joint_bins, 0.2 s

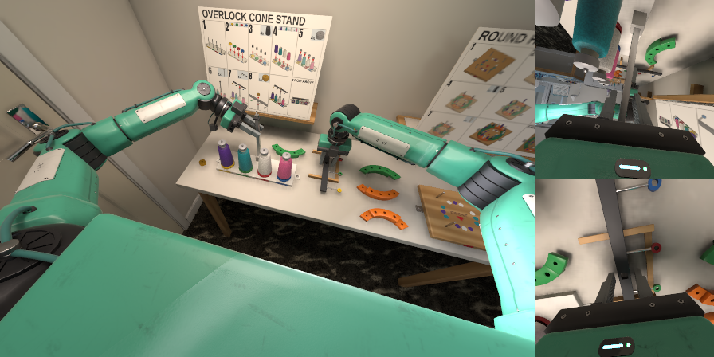R joints 78 22 -90 79 -100 84 57, 657 -84 30, -1 0 -100, 1 -100 0, 35. L joints 63 55 -66 94 130 -61 -68, 609 191 168, 0 -87 -49, 100 0 -1, 29. Torso joints 565. Base. Camera 126 21 586, 56 16 -81, 27 -96 0

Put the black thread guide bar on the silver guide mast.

128 128 128 127 128 128 128 0 128 128 128 128 128 128 128 68 128 128 128 128
